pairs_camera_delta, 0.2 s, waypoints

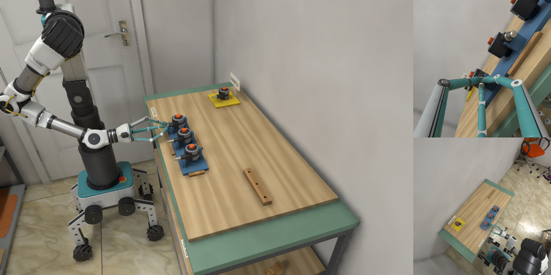R -178 -48 1295, 96 -19 22, 3 81 59, 5, tips 0 -10 199, 8 4 199, -8 4 199. Base. Camera 782, -3 -81 -59

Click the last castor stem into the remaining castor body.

position x=-1 y=+0 z=+0 rotation rx=+0.0 ry=-0.1 rz=+0.0 grip=-5 thumb thumb_x=+0 thumb_y=+1 thumb_z=+0 index index_x=+0 index_y=+0 index_z=+1 middle middle_x=+0 middle_y=+0 middle_z=+1 | base forward=+0 left=+0 turn_left=+0.0
